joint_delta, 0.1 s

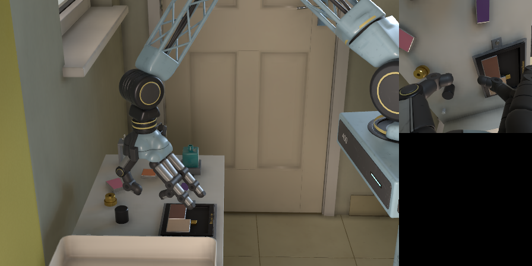R joints 47 49 44 114 -51 41 -121, 632 -135 49, -3 2 -100, -87 50 4, 50, tips 0 -38 160, 30 124 158, 0 36 162, -30 124 157. Torso joints 479. Camera 617 1186 796, -8 -91 -40, -100 9 -1

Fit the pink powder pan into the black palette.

R509521477425542520537501t500500500i500500501m500500500r500500500
